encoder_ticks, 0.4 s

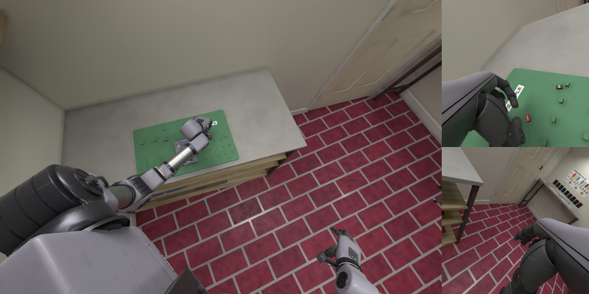R joints -9 36 105 -151 56 -170, 429 -319 131, 0 0 -100, 100 0 0, 96, tips 15 -12 123, 26 105 124, 5 106 125, -16 106 122, -40 102 103. L joints -3 13 87 -5 -50 35, 460 401 48, 2 -4 -100, -89 -46 0, 6, tips 16 -31 109, 22 -61 109, 5 -43 74, -11 -40 66, -27 -38 59. Torso joints 621. Base. Head 45 68. Camera 201 40 889, 27 27 -92, 70 -71 0
1942,2455,3242,329,2690,119,96,15,-12,123,26,105,124,5,106,125,-16,106,122,-40,102,103,2011,2199,3033,1990,1478,2450,6,16,-31,109,22,-61,109,5,-43,74,-11,-40,66,-27,-38,59,621,0,0,2048,2554,2818

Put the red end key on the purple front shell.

1942,2455,3241,330,2690,119,96,15,-12,123,26,105,124,5,106,125,-16,106,122,-40,102,103,2026,2198,2995,2006,1507,2432,7,16,-31,109,22,-61,109,5,-44,73,-11,-40,66,-27,-37,59,621,0,0,2048,2554,2818
